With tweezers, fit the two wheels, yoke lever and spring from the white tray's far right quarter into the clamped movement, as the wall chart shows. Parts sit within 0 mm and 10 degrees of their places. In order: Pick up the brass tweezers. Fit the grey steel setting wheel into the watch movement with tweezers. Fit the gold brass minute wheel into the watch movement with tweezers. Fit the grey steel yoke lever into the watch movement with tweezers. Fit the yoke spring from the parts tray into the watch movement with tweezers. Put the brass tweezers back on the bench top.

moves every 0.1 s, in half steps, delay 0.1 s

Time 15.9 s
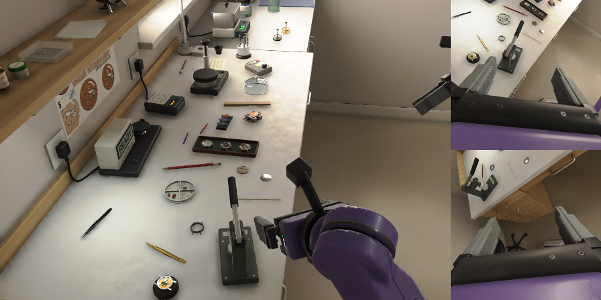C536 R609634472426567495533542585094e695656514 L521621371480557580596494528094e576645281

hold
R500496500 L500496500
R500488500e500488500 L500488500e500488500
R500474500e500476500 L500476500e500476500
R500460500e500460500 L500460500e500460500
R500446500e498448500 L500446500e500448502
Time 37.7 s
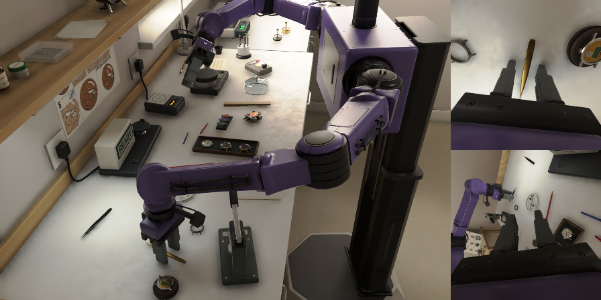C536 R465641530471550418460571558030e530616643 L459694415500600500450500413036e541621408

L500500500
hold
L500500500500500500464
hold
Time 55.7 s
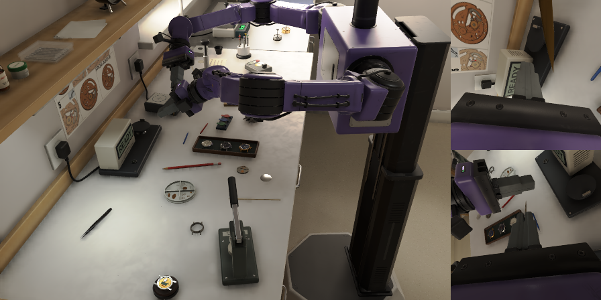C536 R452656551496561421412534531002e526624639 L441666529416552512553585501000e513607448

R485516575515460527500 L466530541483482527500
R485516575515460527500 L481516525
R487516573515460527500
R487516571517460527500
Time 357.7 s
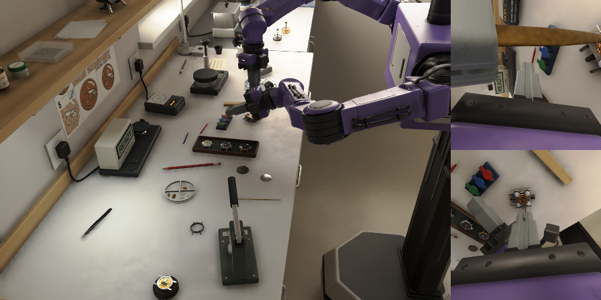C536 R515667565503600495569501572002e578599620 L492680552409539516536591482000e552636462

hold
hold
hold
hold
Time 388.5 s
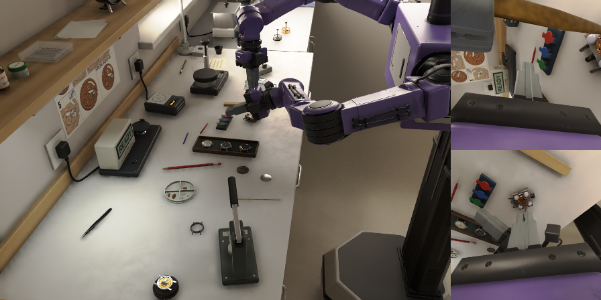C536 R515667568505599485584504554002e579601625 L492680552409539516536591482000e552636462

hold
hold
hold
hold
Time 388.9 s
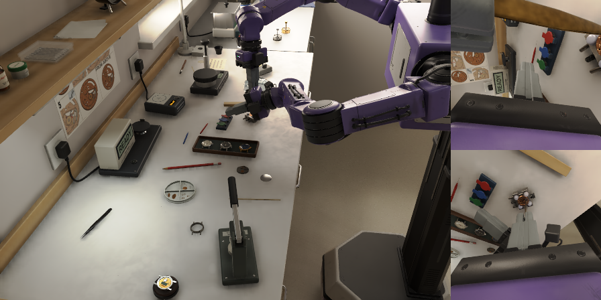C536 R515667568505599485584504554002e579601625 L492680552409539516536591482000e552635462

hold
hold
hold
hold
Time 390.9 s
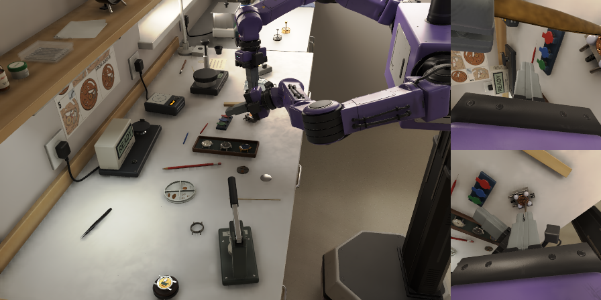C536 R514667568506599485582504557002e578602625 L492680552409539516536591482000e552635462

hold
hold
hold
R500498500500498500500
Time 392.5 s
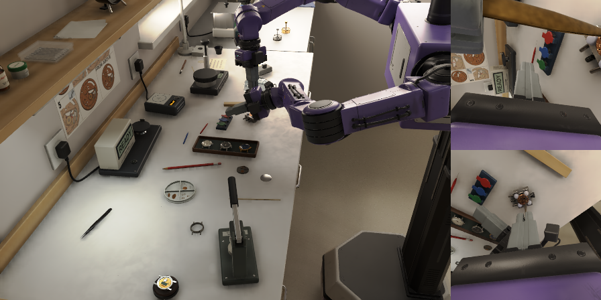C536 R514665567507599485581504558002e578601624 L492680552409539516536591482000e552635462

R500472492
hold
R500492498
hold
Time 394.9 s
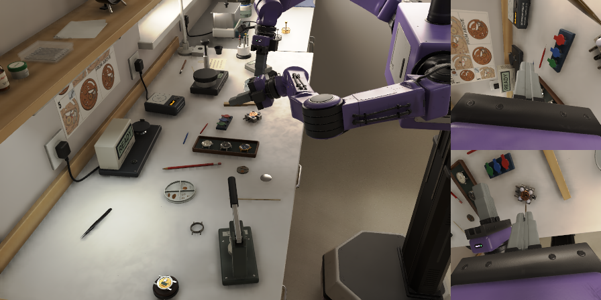C536 R519658573485595474536530588002e591600642 L495671553409539516536591482000e551631462

R509500516495470518500
R509500516495470518500
R509500516495470518500
R507500516495470518500
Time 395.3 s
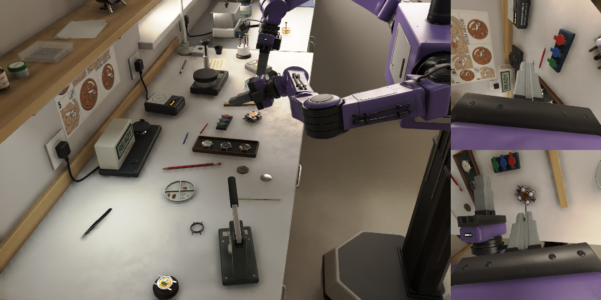C536 R521658575480592468516536592002e596603648 L495671553409539516536591482000e551631462

R507500516495470518500
R507502518495470518500
R505502518495470520500
R505502518495470520500
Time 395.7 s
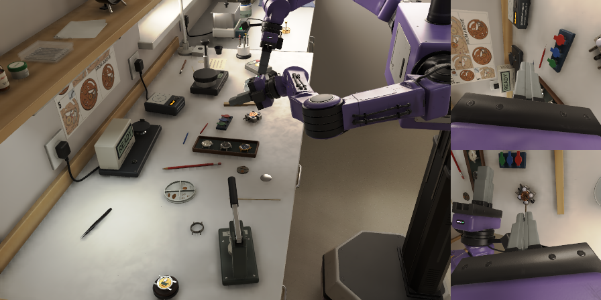C536 R522658578476589462497539592002e601606652 L495671553409539516536591482000e551631462

R505502518495470520500
R505502518495470518500
R505502518495470518500
R505502516495470518500
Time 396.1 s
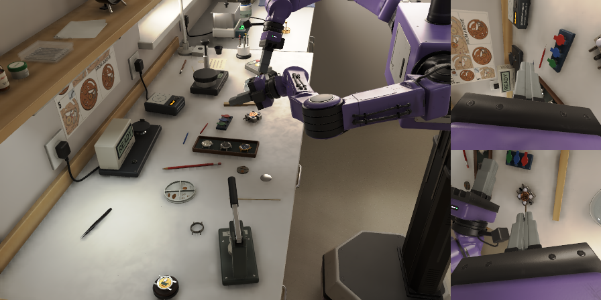C536 R522659580474586456481540590002e604608655 L495671553409539516536591482000e551631462

R503502518495470518500
R501502518495470518500
R501502518495470518500
R501502518495470520500
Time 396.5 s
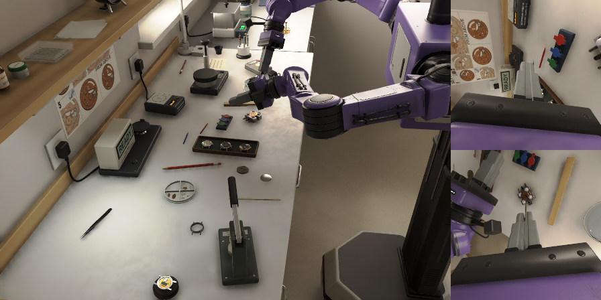C536 R523659583474582450463539584002e607611657 L495671553409539516536591482000e551631462

R499502518495470520500
R499502516495472518500
R498502512496480512500
hold
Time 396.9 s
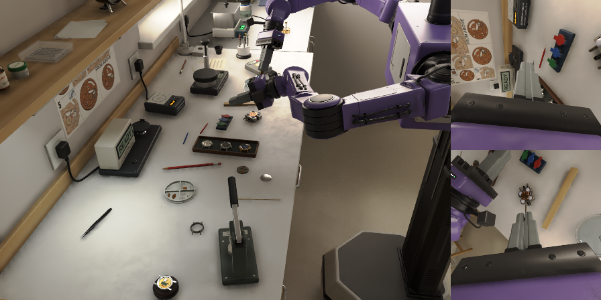C536 R523659586474578443446537576002e610614659 L495671553409539516536591482000e551631462

R500500502
R502500500500498502500
hold
hold
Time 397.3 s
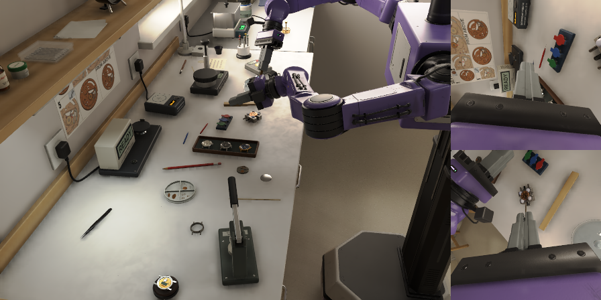C536 R523660587474577441441536573002e611614659 L495671553409539516536591482000e551631462

R500500500 B500500501
B500500511
B501500529
R498498496 L500500496 B502500545
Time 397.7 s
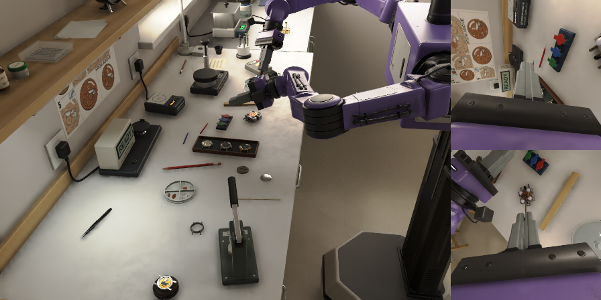C536 R522660585475577441440536571002e606615658 L495671550409539515536591482000e553631459

L498500492 B503500551
B503500545
B502500528
L502498504 B504500510
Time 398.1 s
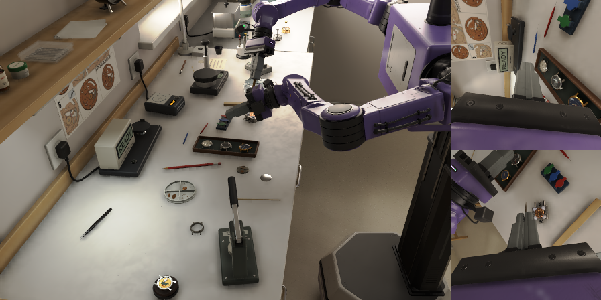C536 R514660566483577438431535563002e589614651 L492671529408539503539591487000e562631447

R504500508 L504498508 B513500499
B528500498
B542500500
B554500501
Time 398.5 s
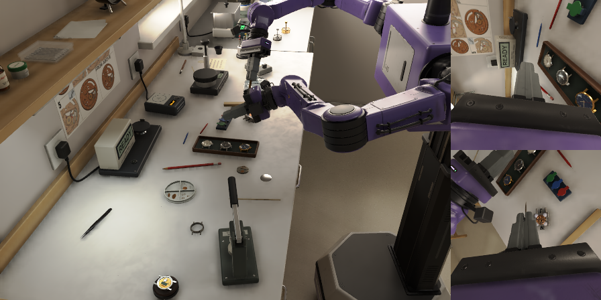C536 R511659567483577438431535563002e585614652 L489670529408538502538592487000e556631448

B560500501
B563500501
B560500501
B555500501
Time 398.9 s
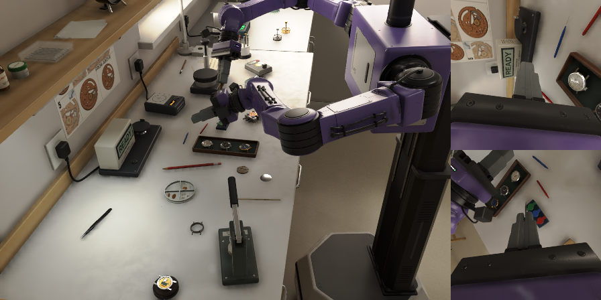C536 R482660566484577438431536563002e555614652 L460671528408539502539591487000e527631447

B544500501
B532500500
B516500500
B505500499
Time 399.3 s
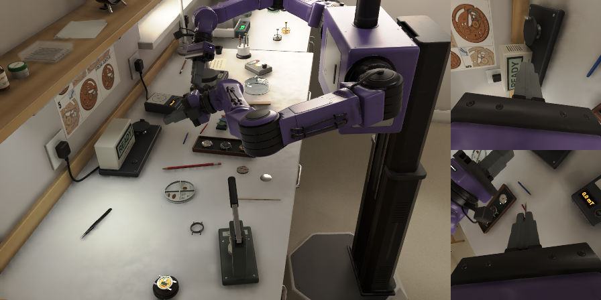C536 R464660566484577438431536562002e540614651 L442672528408540502539591488000e513631447

B499500498
hold
hold
hold
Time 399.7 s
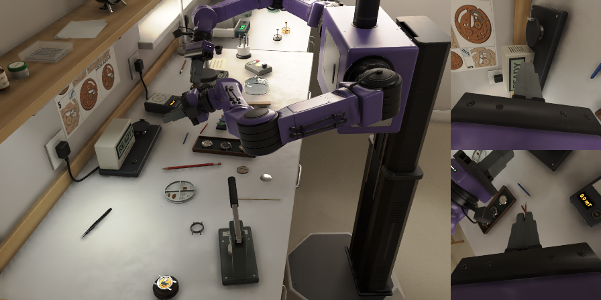C536 R466659566483577438431535563002e541614652 L444670528408539502538591487000e513631447

hold
hold
hold
hold
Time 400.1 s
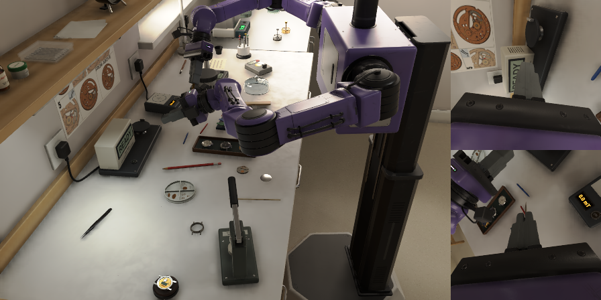C536 R465660566483577438431536563002e541614652 L443671529408539502539591487000e513631447

hold
R498500498500498502500 L500498498502500498530
R499494486500488508500 L512484488508506490500
R501488474503476514500 L523468475515512479500
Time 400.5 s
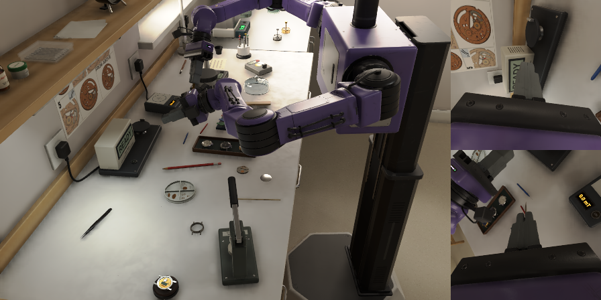C536 R465660566483577438430535562002e541614651 L443671528408540502539591488027e513631447

R500482462503466520500 L533456463521516471500
R498480454505462522500 L536450456525520467500
R496480454505460524500 L538446456527520465500
R496480456503460526500 L540444458529520463500
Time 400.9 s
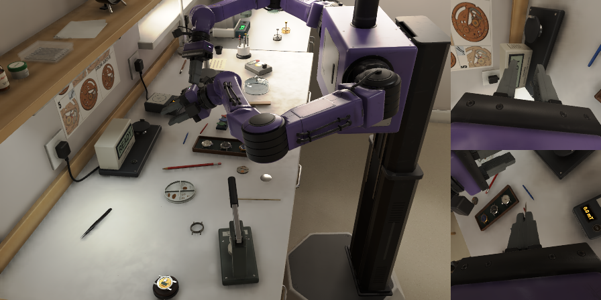C536 R465657561487576437418527550002e537613648 L448665523415551514551586493030e518629433

R498482458503462524500 L540442460529520463500
R498484460501466522500 L542442460529522463500
R498484458501470516500 L542440458527522465500
R498484458499476514500 L542440458527522465500e555492436
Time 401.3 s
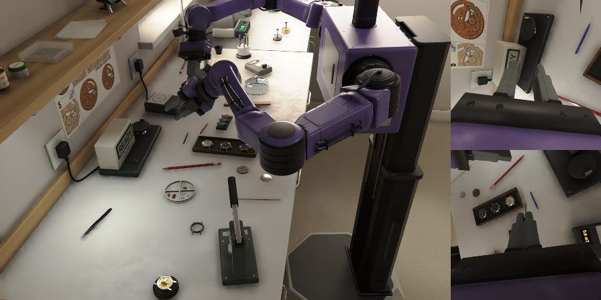C536 R465655554490576436407515533002e533613645 L454657517429563531566575499030e527626421

R498486458496484510500 L542440458529520465500
R498488460494490506500 L542440458529520463500
R498488460492496500500 L542438458529522463500
R498490460490502496500 L540440460527520465500
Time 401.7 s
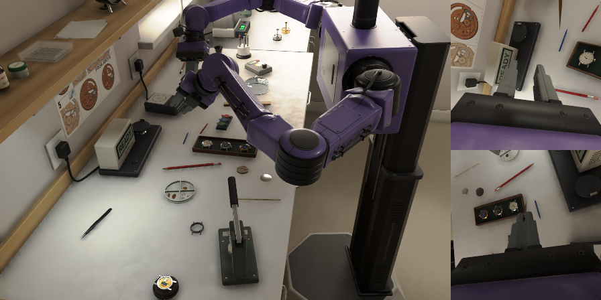C536 R464653548492574434404511524002e530613642 L461648510445570547579561501030e534625413

R496490458488508492500 L531454471519516475500
R496490456486514489500 L517472483511510486500
R496490456483520483500
R496492456481526479500
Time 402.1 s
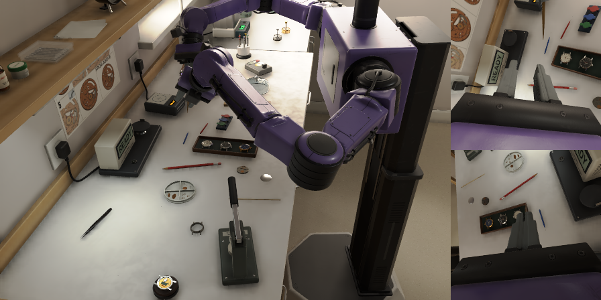C536 R464651541492571430405516527002e527614639 L465641506458571557586551500030e538624410

R496494458481530477500
R496496458481534475500
R496494458481534475500
R494494458479536473500
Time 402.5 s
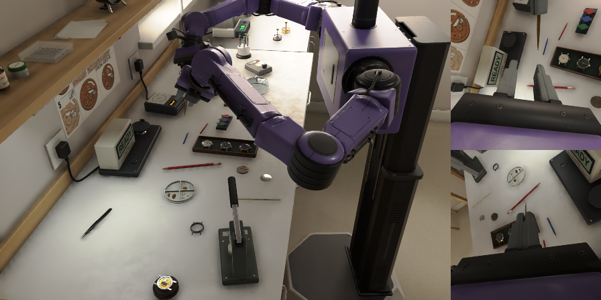C536 R463650535489565425413531539002e526615638 L465641506459571558586550500030e538624410

R494496460479534473500
R494496460479536473500
R494496462481534473500
R494494462481534473500
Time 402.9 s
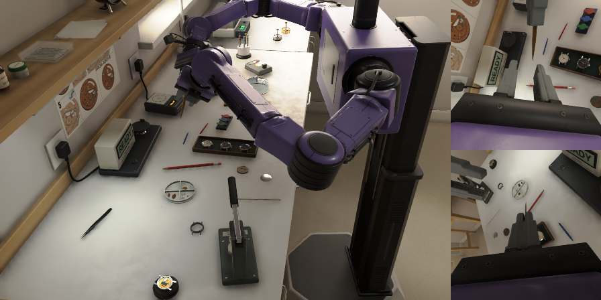C536 R462650529484558420428548550002e525616637 L465641506459571558586550500030e538624410

R494494462481534475500
R494496462479536475500
R494496462479536475500
R495496464481534475500
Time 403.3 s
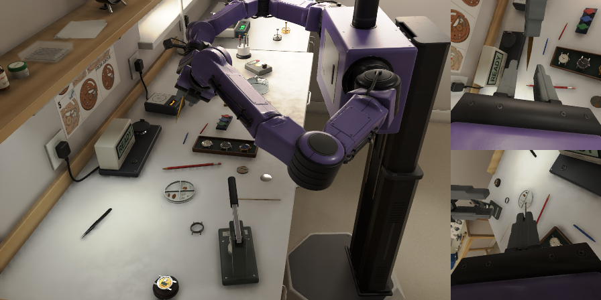C536 R462649524478554419443560556002e524616636 L465641506459571558586550500030e538624410

R499498472485524481500
hold
R500498494
hold
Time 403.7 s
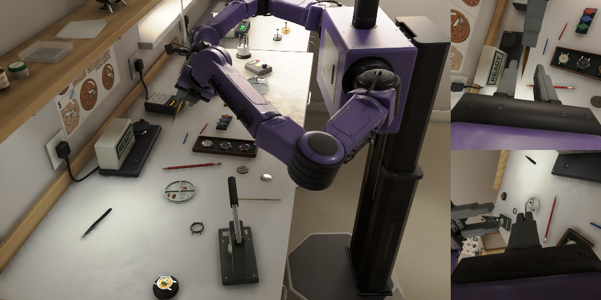C536 R461649519471549418458571557002e523614634 L465641506459571558586550500030e538624410

hold
hold
hold
L496510508
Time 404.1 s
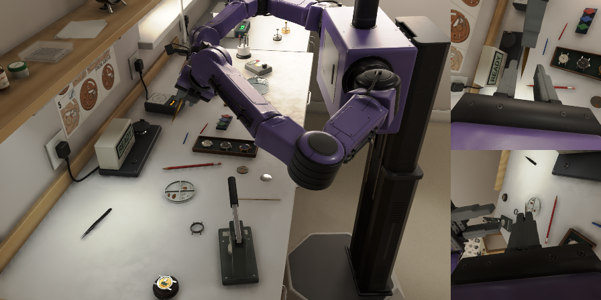C536 R461648519471549418459571557002e523613634 L465641506459571558586550500030e538624410

L489520516
L485530525
L481532529
L481534529
